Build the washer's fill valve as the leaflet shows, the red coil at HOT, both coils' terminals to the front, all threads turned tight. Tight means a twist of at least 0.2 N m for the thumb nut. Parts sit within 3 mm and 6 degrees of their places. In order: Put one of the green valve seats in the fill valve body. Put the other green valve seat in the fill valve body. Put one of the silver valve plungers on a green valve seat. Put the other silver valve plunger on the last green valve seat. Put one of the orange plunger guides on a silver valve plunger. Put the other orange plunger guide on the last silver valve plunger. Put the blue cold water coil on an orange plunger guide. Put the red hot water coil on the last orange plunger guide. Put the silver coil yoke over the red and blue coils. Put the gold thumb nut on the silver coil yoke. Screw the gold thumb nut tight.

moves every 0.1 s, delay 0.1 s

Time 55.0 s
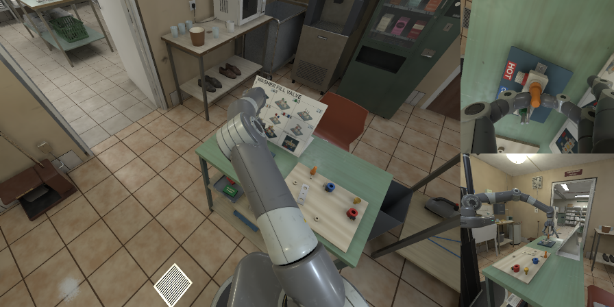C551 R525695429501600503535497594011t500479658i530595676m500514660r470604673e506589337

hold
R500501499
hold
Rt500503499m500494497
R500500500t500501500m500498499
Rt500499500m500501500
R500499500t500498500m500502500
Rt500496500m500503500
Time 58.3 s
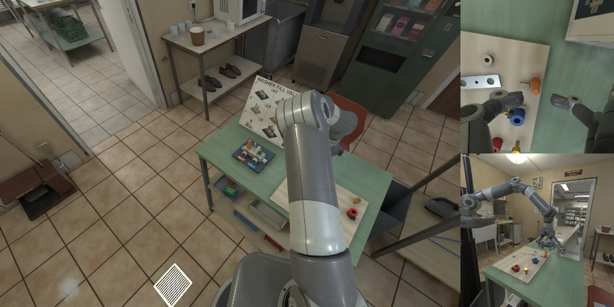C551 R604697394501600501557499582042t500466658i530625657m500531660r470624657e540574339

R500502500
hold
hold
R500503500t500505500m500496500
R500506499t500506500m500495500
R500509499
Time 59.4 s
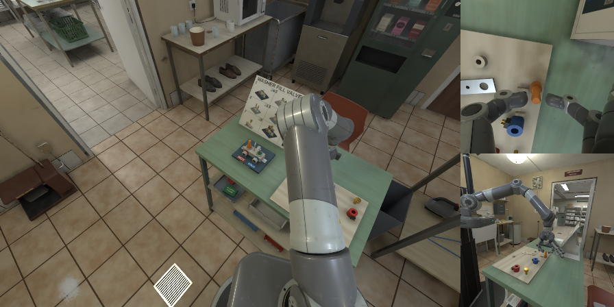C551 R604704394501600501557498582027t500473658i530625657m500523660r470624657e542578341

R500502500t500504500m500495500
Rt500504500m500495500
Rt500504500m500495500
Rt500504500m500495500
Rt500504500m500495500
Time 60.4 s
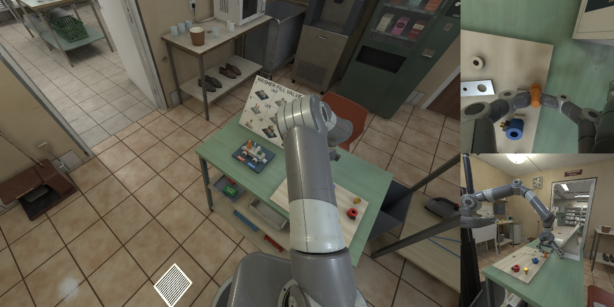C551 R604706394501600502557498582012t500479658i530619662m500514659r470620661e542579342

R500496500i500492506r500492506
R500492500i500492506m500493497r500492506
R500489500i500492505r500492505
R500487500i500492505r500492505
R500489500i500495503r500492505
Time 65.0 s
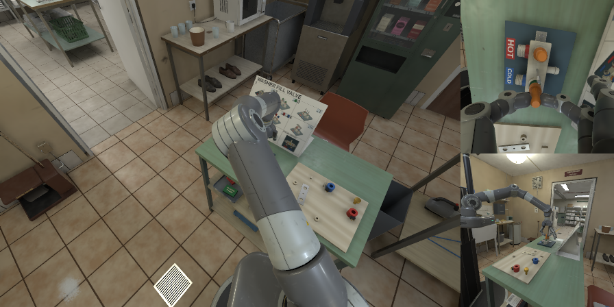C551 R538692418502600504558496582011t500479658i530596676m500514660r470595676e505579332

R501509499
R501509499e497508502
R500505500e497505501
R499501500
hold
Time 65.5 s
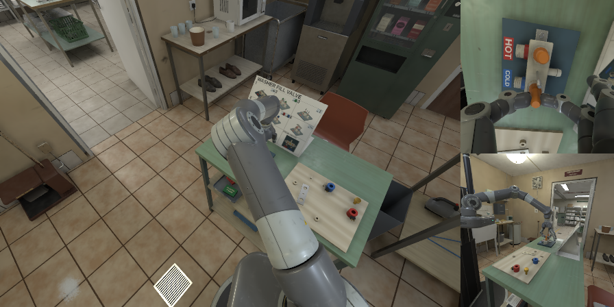C551 R538696418502600504558496582011t500479657i530594676m500513660r470595676e504582333

hold
R500500500t500503499m500494497
R500499500t500501500m500498499
Rt500499500m500501500
R501498500t500498500m500502500
R501494500t500496500m500503500
R503490499t500495500m500504500
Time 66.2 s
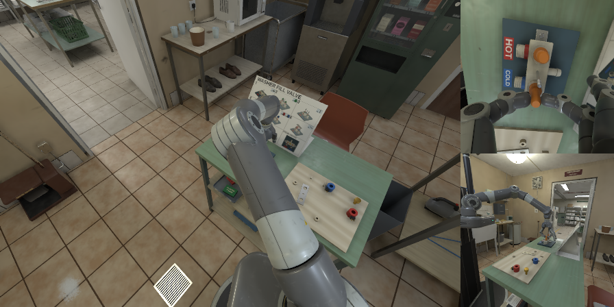C551 R538695418502600504558496582015t500478658i530594676m500516660r470595676e504582333

R513489492500498500500t500488502i500515492m500514500r500514493
R526490485499496500500t500487500i500517491m500517500r500520489
R538494479499494501500t500490501i500517490r500522486
R544498475499493501500i500516489r500516489e519483499
R547500473499493500500i500514490r500511491
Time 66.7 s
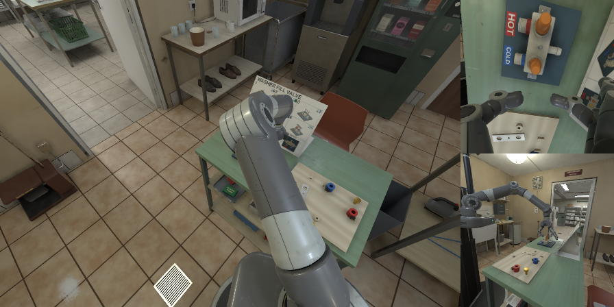C551 R551691411501600503552496586044t500465658i530611667m500532660r470615665e509574332

R546501473499493500500t500499500i500510492r500507494
R546502473499493500500t500500499i500505496
R547503473499493500500i500503497r500505496
R546503474499493500500i500503497e527492503
R546504474499492500500e527494503
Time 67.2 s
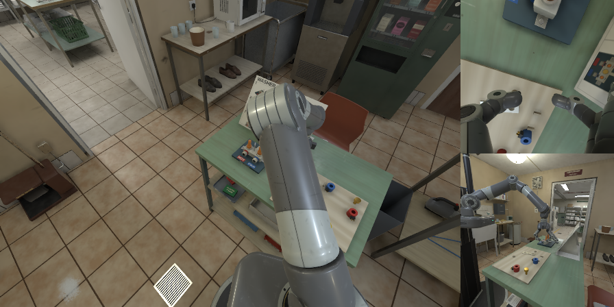C551 R577692396501600503539497592047t500464658i530624658m500534660r470622659e523566332

R546505474499493500500r500501499
R546506473499493500500
R546506473499493500500
R545507474499493500500
R542508476499494500500e529503502
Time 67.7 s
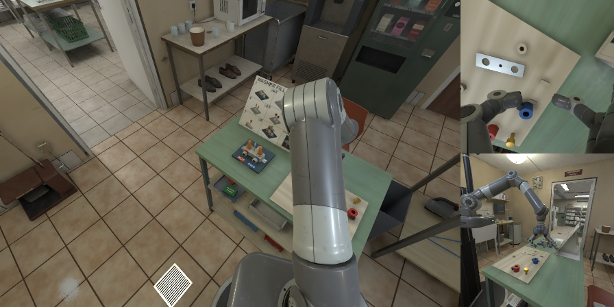C551 R602695381500600501525499597047t500464658i530625657m500534660r470625657e540563333

R537510479499494500500
R529512484500496500500
R521514488500497499500
R511513493
R503510498
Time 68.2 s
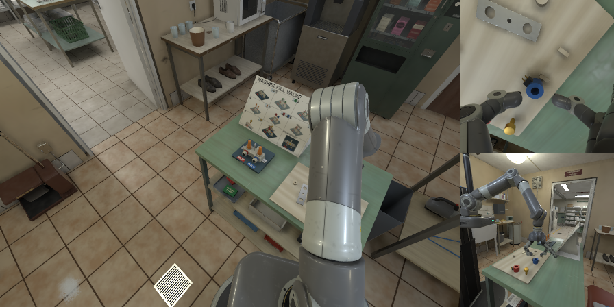C551 R618702372500600500517500599047t500464658i530625657m500534660r470625657e555566334

R500505500500500500500
hold
hold
hold
R499503500t500503500m500497500
R500505499t500501500i500499501m500497499r500499501
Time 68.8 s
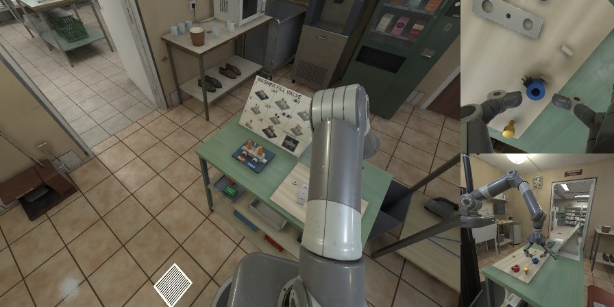C551 R618704372500600500516500599047t500464658i530625657m500534660r470625657e556567335

R500506499t500502500i500494505m500494498r500496504
R500507499t500502500i500500501m500499500r500500499
R500506500t500504500i500499501m500498500r500499500
R500503500t500502500i500503497m500501501r500503497
R500501500r500503497
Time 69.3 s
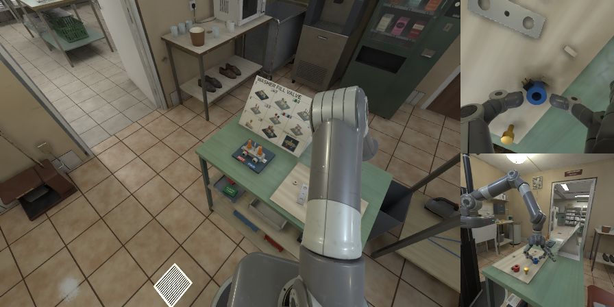C551 R618707371500600500516500599040t500467658i530623659m500530659r470621661e557569336

Rr500503497
Rr500503497
Rr500503497
Rt500504500m500496500r500506494
Rt500505500m500495500
hold
Rt500504500m500495500
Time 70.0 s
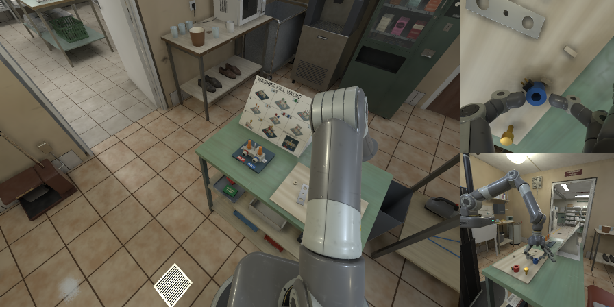C551 R618707371500600500517500599035t500470658i530624657m500528660r470618662e557569336

Rm500495500
Rt500503500
Rt500499500m500499500
Rt500501498i500498502m500496498r500504496
Rt500503497i500495504m500492496r500501500
Rt500505497i500493506m500491496r500496503
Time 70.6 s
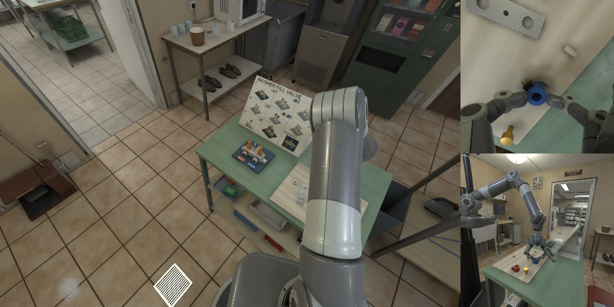C551 R618707371500600500517500599028t500472658i530624657m500523660r470618662e557569336

Ri500492506r500494505
R500496500t500507497i500492506m500490496r500492506
R500492500i500492506r500492505
R500488500i500492505r500494504
R500487500i500492505r500494503
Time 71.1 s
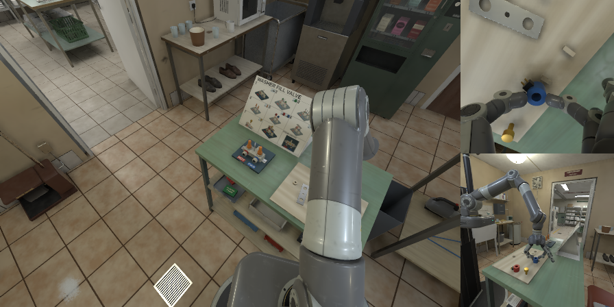C551 R618705371500600500517500599028t500472658i530612666m500523660r470609669e557568335

R500489500i500492505r500493504
R500492500i500493504
R500496500i500493504r500493503
Ri500493504
Ri500494503r500496502
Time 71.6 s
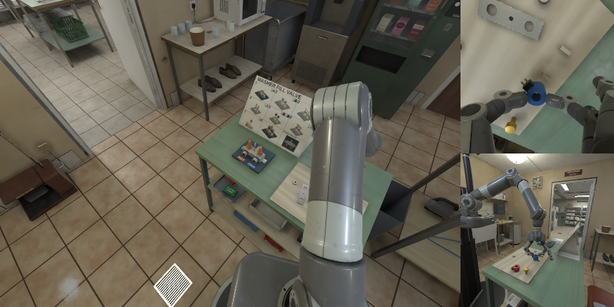C551 R618701371500600500517500599028t500472658i530601673m500523660r470599674e556565334

Ri500494503r500496502
R500499500
R497495502e494499500
R492490504e490496499
R483487509500499500500e485493497
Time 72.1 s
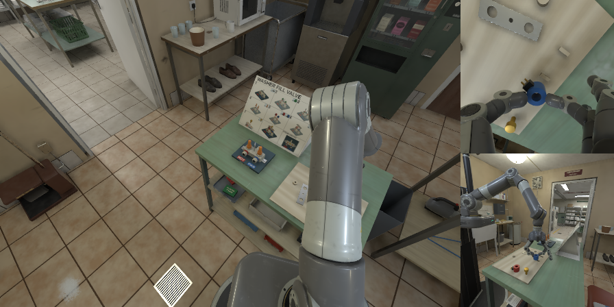C551 R617699372500600500516500599028t500472658i530595676m500523660r470595676e555565334

R473485515500498500500e479492496
R464484521500497500500e474492496
R458484525500496500500e472493495
R456484525500496500500e472495495
R455485525500497501500e472497496
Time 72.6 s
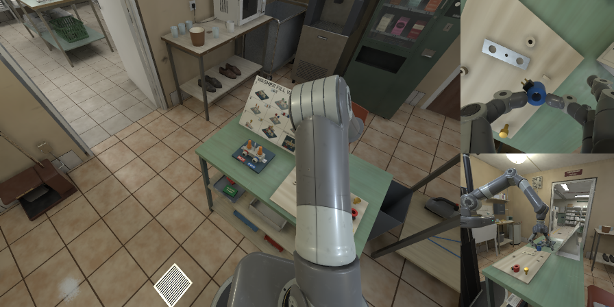C551 R599691382500600500511500599028t500472658i530595676m500523660r470595676e543560331

R455486525499497501500e474498496
R455487526499497500500e476500496
R455487526500497500500e477501496
R455487526500496501500e479502497
R455488526500496501500e480504498
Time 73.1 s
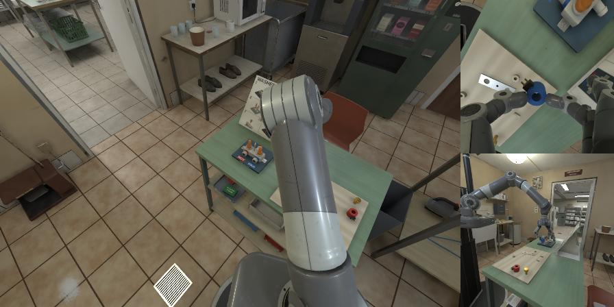C551 R574683396500600500505500600028t500472658i530595676m500523660r470595676e528560329

R455489526500496501500e481505499
R455490526500496500500
R455490525501497500500
R458493523500497501500
R462496522500497501500
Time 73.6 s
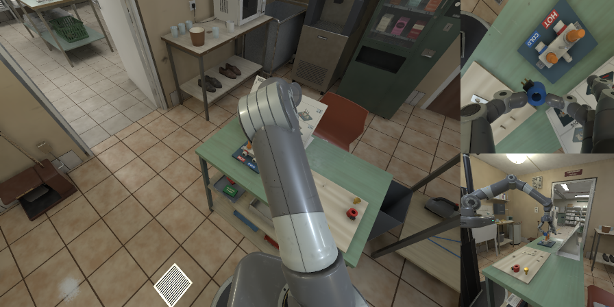C551 R549678410499600500499500600028t500472658i530595676m500523660r470595676e518563329

R471504518
R478509512501498501500
R489511506
R497509502e496507503
R501505500e497504501
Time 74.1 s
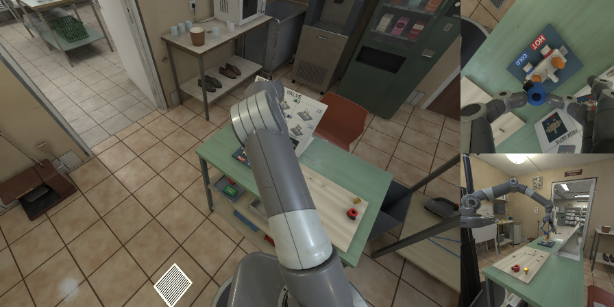C551 R537681417499600500495500600028t500472658i530595676m500523660r470595676e514569331

hold
hold
hold
hold
R500500500
hold
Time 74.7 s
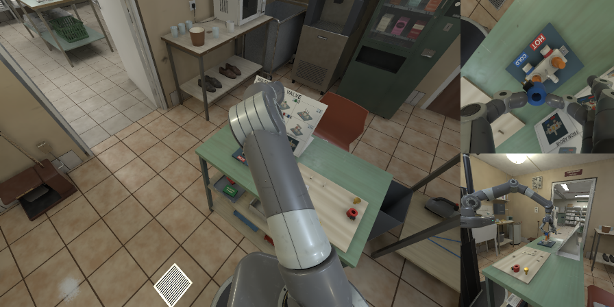C551 R538682417498600500495500600028t500472658i530595676m500523660r470595676e513570332

R500501500
R500503500
R500505500
R500507500
R500508500
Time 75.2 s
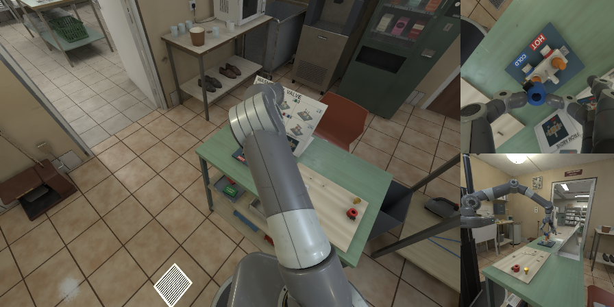C551 R537684417498600500495500600028t500472658i530595676m500523660r470595676e513571332

R500510499
R500511499
R500512500
R500511500
R500510500
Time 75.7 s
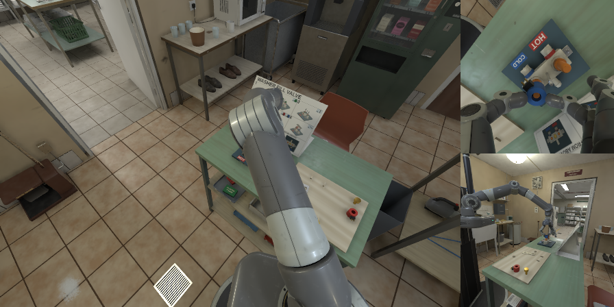C551 R537690417498600500495500600028t500472658i530595676m500523660r470595676e513574334

R500509500
R500507500
hold
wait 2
Rt500504499m500492497
R500499500t500501499m500498499
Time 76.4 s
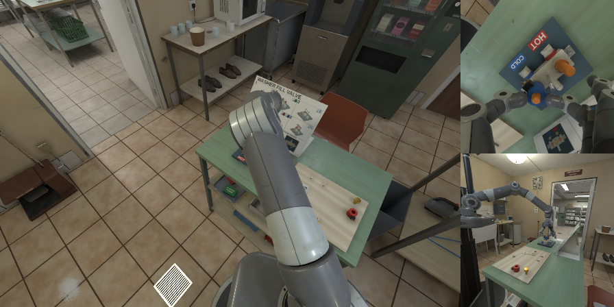C551 R537693418498600500495500600028t500472658i530595676m500523660r470595676e514576335

Rt500499500m500501500
R500499500t500498500m500503500
R500495499t500496500m500504500
R502490498t500491500i500511494m500510500r500511494
R512489491500499500500t500493500i500517491r500517491
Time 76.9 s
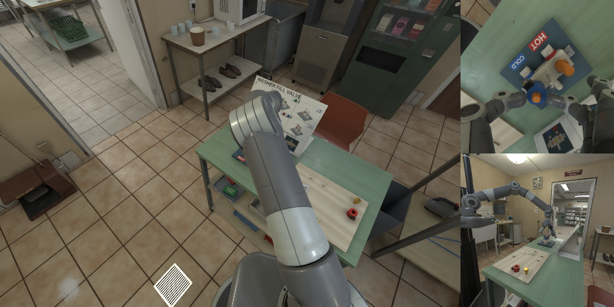C551 R537692417498600500495500600033t500470658i530595676m500526660r470595676e514575334

R523491482499498500500i500517491r500517490
R532494474499496500500i500516490r500516489
R537497470500495500500i500514490r500514489e512479491
R539500467500496500500i500511491r500511491
R540502467500496499500
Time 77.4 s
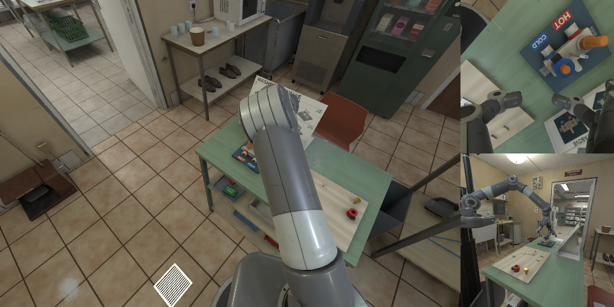C551 R552688405498600500489499599047t500464658i530620661m500534660r470619661e518566331

R540502467499495499500r500503497
R540502467499495500500r500502499
R540503468499495500500i500501499e520488495
R540503468500496499500
R539503467500496499500
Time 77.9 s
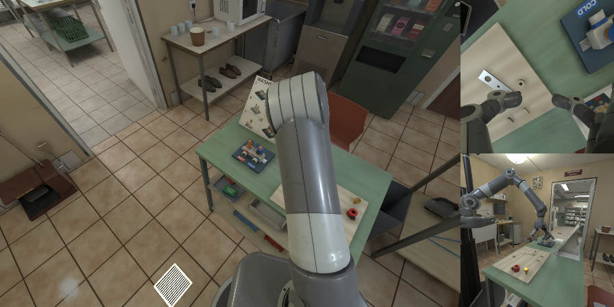C551 R575690387499600500480500598047t500464658i530624657m500534660r470625656e530557327

R540503467499495500500
R540504467499495500500
R540505468500496500500e525495496
R540505468500496499500
R539504467500495499500
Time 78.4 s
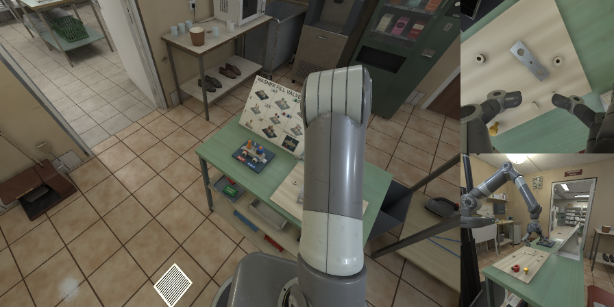C551 R597692369499600500471499596047t500464658i530625657m500534660r470625657e544551324

R539505467500495500500
R540506467500496500500
R540507468499496499500
R539507469500495499500e529503496
R535509471500496500500
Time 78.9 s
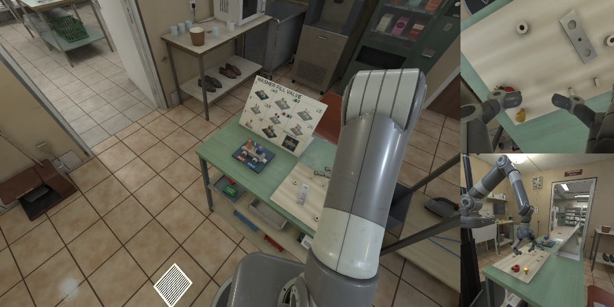C551 R618695351500600500462500593047t500464658i530625657m500534660r470625657e561550321

R531510474500497500500
R525512480500497499500
R517512486
R509511492
R503510498500500500500
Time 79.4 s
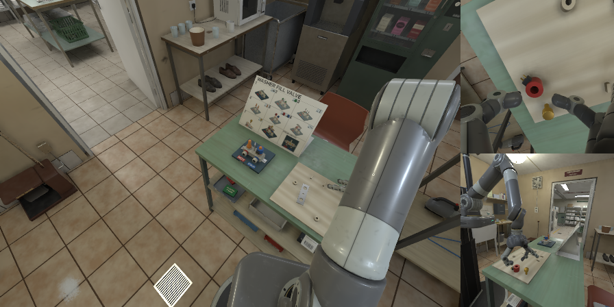C551 R632702340500600500457500590047t500464658i530625657m500534660r470625657e575553319

R500506500
hold
hold
hold
R500502500t500503500m500497500
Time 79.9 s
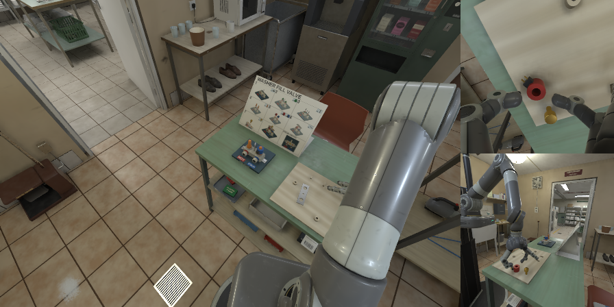C551 R632704339500600500457500590047t500464658i530625657m500534660r470625657e577555320

R499504500t500501500i500499501m500497499
R499506500t500503499i500495504m500494498r500497502
R500506499t500498501i500501500m500499500r500500499
R500505499t500502500i500501499m500500501r500501499
R500504500
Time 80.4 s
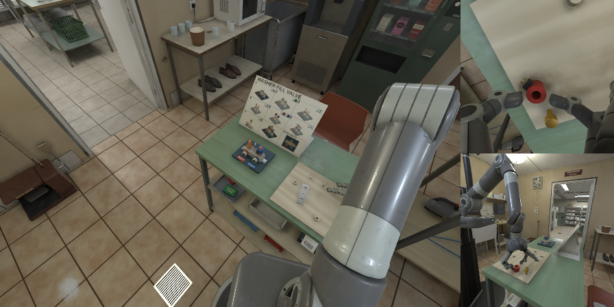C551 R632706339500600500457500590042t500465658i530623659m500530659r470623658e578556320

hold
hold
hold
Rt500506500m500495500
hold
Rm500495500
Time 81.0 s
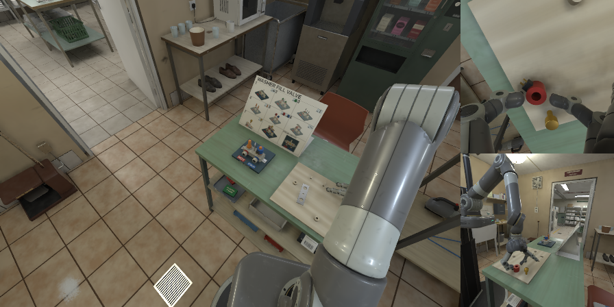C551 R632707339500600500457500590037t500469658i530624657m500529660r470625657e579557320

Rt500504500m500495500
Rm500495500
Rt500503500m500495500
Rt500499499m500499499
Rt500501498i500498502m500496498r500498502
Rt500503497i500493506m500492496r500493506
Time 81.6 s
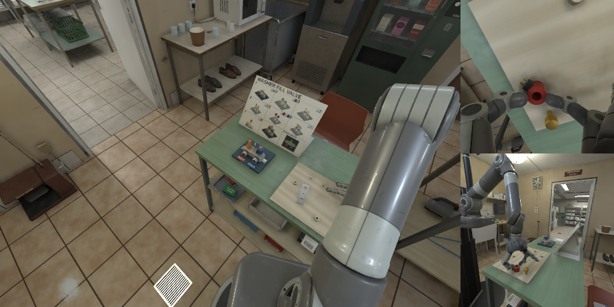C551 R632707339500600500457500590028t500472658i530624657m500523660r470625657e579557320

Rt500505497m500491496
R500498500i500492506r500492506
R500494500t500507498i500492506m500490496r500492506
R500490500i500492506r500492506
R499487500t500507497i500492505r500492505
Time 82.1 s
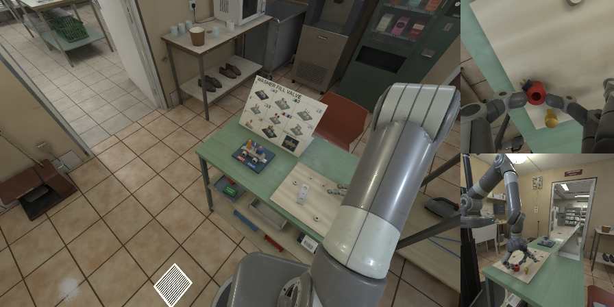C551 R632705339500600500457500590028t500472658i530614666m500523660r470614665e578556320

R499487500i500492505m500489495r500492505
R501490500i500492505r500492505
R501495499i500492505r500492505
R500498500i500492504r500492504
hold
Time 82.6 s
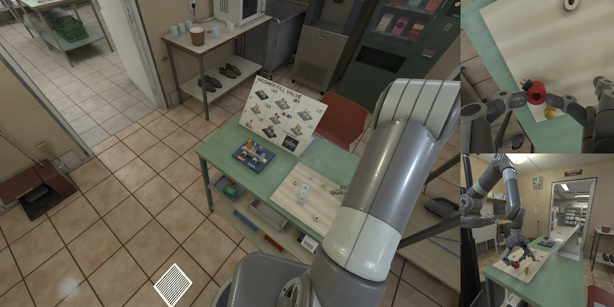C551 R632701339500600500457500590027t500472658i530602673m500523660r470602673e576553318

hold
Ri500496501r500496502
R498498501
R495494504
R489490510500501500500e484496503
R480488517500503500500
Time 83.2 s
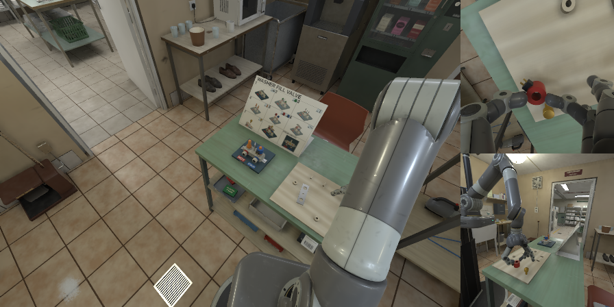C551 R631699340500600500457500590027t500472658i530594676m500523660r470595676e575552318

R471488524499504500500
R465488528499504500500
R462488532500505500500
R460489533500505500500
R460490533499505500500e465500506
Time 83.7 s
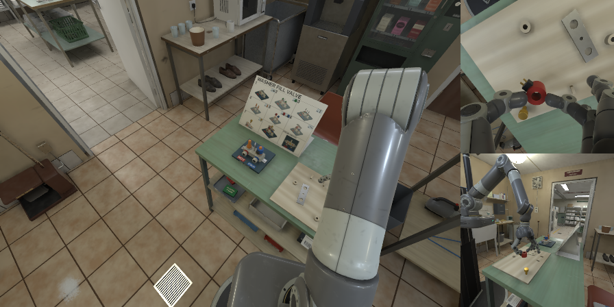C551 R615693353500600500464500593027t500472658i530594676m500523660r470595677e560549320

R460490533499505501500e466502506
R460490534500505501500e469503504
R460491533500505500500
R460491533500505500500
R460491534500504500500
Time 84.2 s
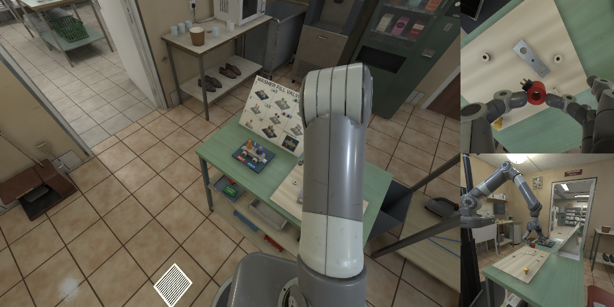C551 R593687372500600499474501597027t500472658i530594676m500523660r470595677e541550323

R460491533500504501500
R460492533500505501500e475509504
R460492533500505500500e475511505
R460492533500505500500e477511505
R460492534500505501500e480512505
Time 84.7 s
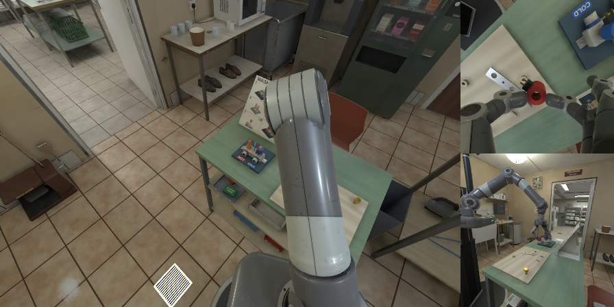C551 R571683390500600499483501599027t500472658i530594676m500523660r470595677e527555325

R460492533500505501500e481514505
R460493533501505500500
R460493534501505500500
R460494533500505501500
R460495533500505501500
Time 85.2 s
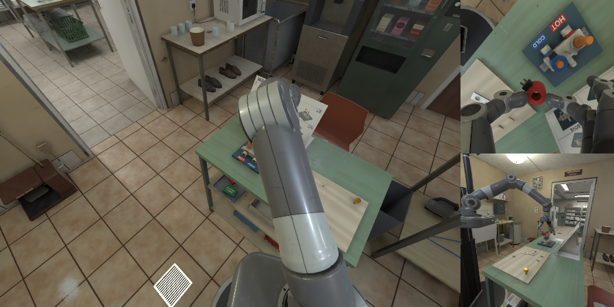C551 R549679409500600499493501600027t500472658i530594676m500523660r470595677e517563328

R461496532501505501500
R464498530501504500500e490526511
R471502525500504500500
R478508519500503501500
R487510512
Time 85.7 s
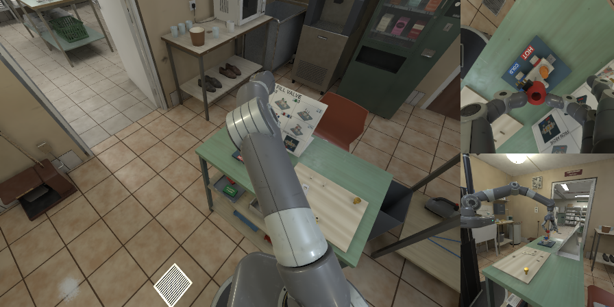C551 R528677425499600498502502600027t500472658i530594676m500523660r470595677e512577335

R495510505
R499507500
hold
R501500500501500500500
hold
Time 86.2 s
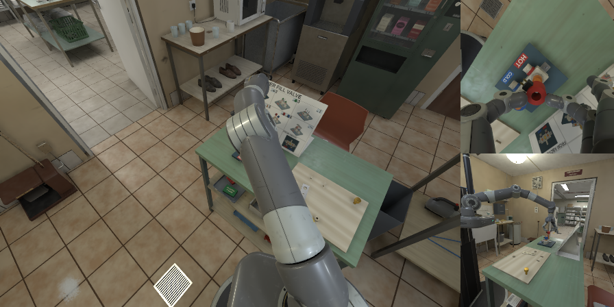C551 R525682428498600498503502600027t500472658i530594676m500523660r470595677e512582337

R500499500
hold
hold
R500501500
R500503500500501501500
R500504500
